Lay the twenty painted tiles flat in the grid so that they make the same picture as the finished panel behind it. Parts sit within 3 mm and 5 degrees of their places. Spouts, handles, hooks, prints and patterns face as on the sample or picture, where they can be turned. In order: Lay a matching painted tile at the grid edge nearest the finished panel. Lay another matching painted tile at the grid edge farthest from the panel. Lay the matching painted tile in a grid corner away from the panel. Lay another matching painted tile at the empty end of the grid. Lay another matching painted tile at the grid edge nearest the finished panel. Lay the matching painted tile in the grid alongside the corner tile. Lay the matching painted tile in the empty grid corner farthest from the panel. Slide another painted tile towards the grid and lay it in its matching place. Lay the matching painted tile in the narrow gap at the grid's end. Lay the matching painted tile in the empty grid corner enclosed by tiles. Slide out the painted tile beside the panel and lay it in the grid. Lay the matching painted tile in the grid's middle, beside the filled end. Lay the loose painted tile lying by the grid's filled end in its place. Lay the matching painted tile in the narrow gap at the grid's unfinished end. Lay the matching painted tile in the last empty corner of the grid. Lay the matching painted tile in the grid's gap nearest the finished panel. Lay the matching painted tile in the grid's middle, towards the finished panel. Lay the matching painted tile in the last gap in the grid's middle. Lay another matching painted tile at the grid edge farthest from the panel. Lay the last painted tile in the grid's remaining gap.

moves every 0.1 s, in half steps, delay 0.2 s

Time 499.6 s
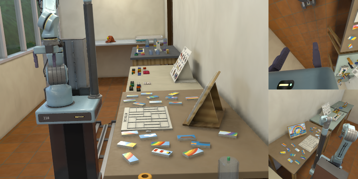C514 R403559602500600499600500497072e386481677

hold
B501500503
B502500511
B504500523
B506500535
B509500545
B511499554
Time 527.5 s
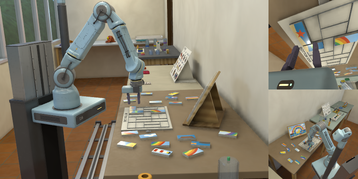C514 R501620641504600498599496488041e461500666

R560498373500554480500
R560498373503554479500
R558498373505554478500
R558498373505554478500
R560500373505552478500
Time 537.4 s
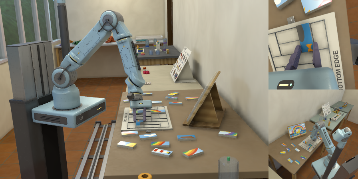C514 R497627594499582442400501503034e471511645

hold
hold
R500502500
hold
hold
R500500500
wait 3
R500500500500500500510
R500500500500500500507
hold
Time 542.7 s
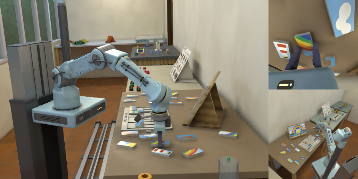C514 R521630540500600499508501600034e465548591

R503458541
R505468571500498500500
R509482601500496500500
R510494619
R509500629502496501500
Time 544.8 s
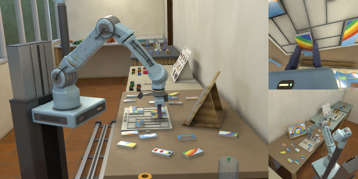C514 R525625607500600500502500600034e469518624

R497514501
R498510499
R500508500
hold
R500504500
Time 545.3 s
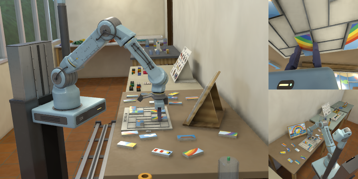C514 R525629607500600500502500600034e470519623

hold
hold
R500500500500500500510
R500500500500500500507
hold
hold
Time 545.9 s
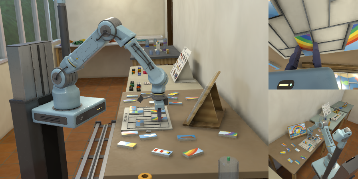C514 R525629607500600499502501600034e470520623

R500494500
R501480503
R503466499
R504460491
R512468468501500498500
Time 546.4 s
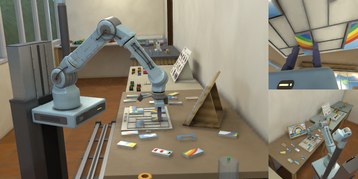C514 R525627607500600500502500600041e469519624

R523482440499500497500
R533496412500500496500
R542500387501500494500
R545502378501500494500
R545502382500500496500
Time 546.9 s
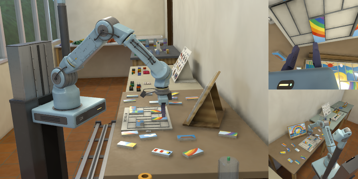C514 R530620595502600499502501600041e468521618

R543504390498500495500
R538510403498500495500
R532514420500500496500
R524516436500500496500
R515520456
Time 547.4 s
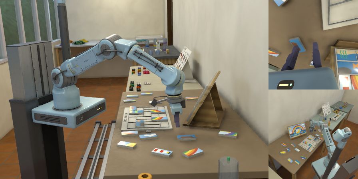C514 R542621565507600499502501600041e473541604

R509518480
R505514494
hold
R500502500
hold
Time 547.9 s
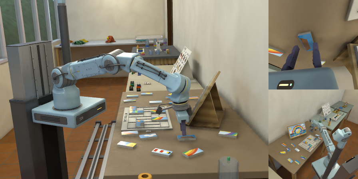C514 R546626554508600499502501600041e476556600

hold
R500502500
R500510500
R500518500
R502520501
R502516501
R500512500
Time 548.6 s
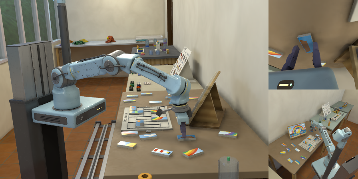C514 R546628554509600499502501600041e476557599

R500506500500500500486
R500502500
hold
hold
hold
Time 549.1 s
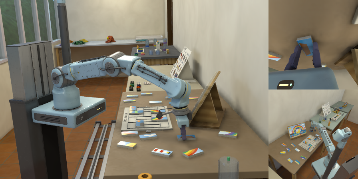C514 R546630554509600499502501600035e477559599

hold
R500498500500500500490
R500490500
R499478502
R498464505500498500500
R492456512500492500500
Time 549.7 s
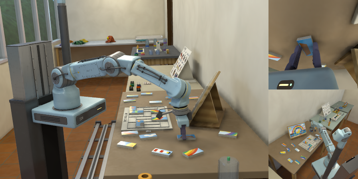C514 R546630555509600499502501600034e477558599

R482460536501482498500
R468470560503472499500
R460482578504464502500
R452492590504456502500
R447498597504452502500
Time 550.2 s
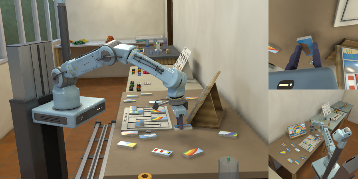C514 R542620562509600501489500599034e472543602

R441498611504446502500
R435500624505440502500
R432498625505438504500
R432498625505438504500
R435498624505438504500e475456526
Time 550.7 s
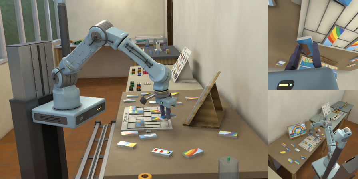C514 R529619587506600507449497586034e461522608

R438500621504438506500e483464527
R438502621502438505500
R439502620502440505500
R445506607502446505500
R457512584500456504500
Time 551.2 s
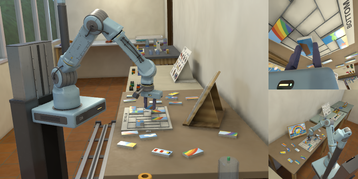C514 R511619621496599511410492543034e455510616

R472516557501470503500
R486514531502486501500
R495510511
R501506503
R500504500500500500500
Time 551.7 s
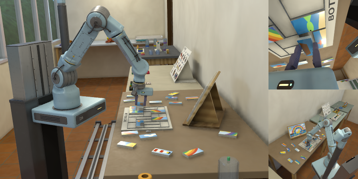C514 R499623644489599508401489502034e457507624

hold
hold
R501506498
R499512497
R498514499
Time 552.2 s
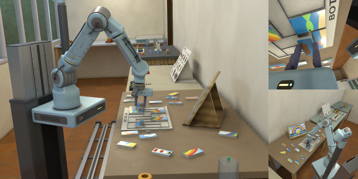C514 R498624644489599508401489502034e458508624

R498514499
R500510500
R500508500
hold
R500502500
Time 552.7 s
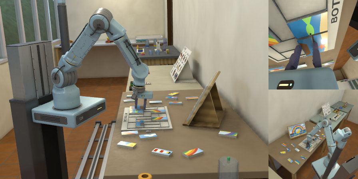C514 R498627644489599508401488502034e460510623

hold
hold
R500502500500500500510
R500502500500500500507
hold
hold
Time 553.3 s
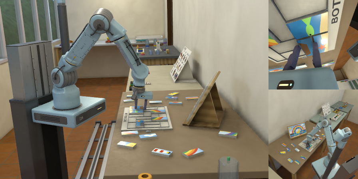C514 R498628644489599508401489502042e461510624

R500494500
R498482499
R498470504500502500500
R497464512500506500500
R497472531497516501500
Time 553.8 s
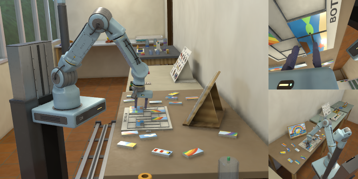C514 R498625644489599508401489502041e459509624

R492486560493532501500
R492496591491548500500
R491498608491560500500
R492500615491566500500
R491502617492566499500
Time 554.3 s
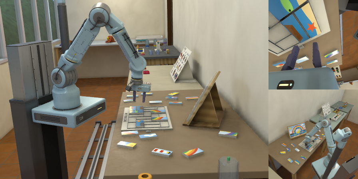C514 R496620660491599507406489531041e458503635

R493500613492564499500
R493500613492566499500
R495502612492564499500
R495502612495566498500
R495504612495566498500
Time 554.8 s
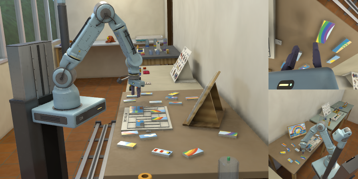C514 R494620691495600503442495581041e460500663

R497508608495566498500
R496514601495560496500
R498518578497548497500
R498522552499532497500
R501520522499516497500
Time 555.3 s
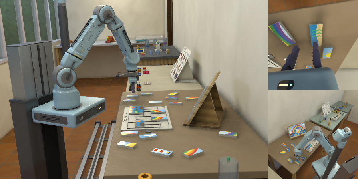C514 R492623720500600501497499600041e457503691

R499514506500504500500
hold
R500502500
hold
hold
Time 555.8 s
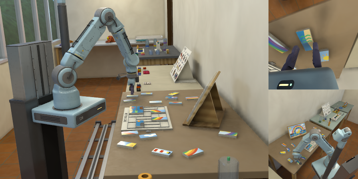C514 R492626725500600500507500600041e457506699

hold
R500508500
R500518500
R498520499
R498516499
R500510500
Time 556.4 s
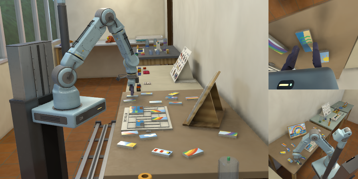C514 R492628725501600500507500600041e458508700

R500506500500500500486
hold
hold
hold
hold
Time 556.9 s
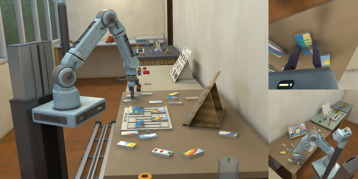C514 R492631725501600500507500600035e460509701

hold
R500498500500500500490
R500490500
R500478500
R500464496
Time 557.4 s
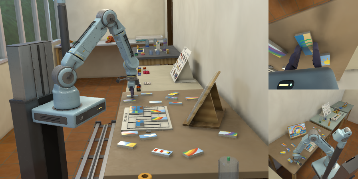C514 R492631725501600500507500600034e460509701

R500456485500496500500
R498462457497484501500
R496472428497474501500
R493484396498464499500
R492494373498456499500
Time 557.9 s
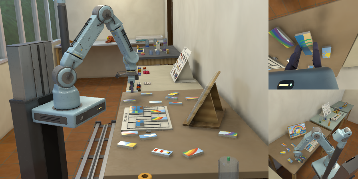C514 R492621719500600499499501600034e455503695

R490500362496450500500
R490500362496450500500
R489500359496452498500
R489500359496452498500
R491500364496452498500
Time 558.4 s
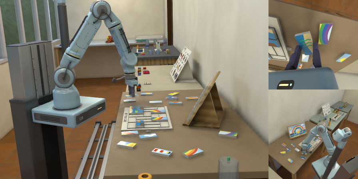C514 R490620683502600497457504590034e455497673

R493500370496454498500
R495500375496458498500
R495500375497458497500
R495500381499460497500
R495500381499460497500
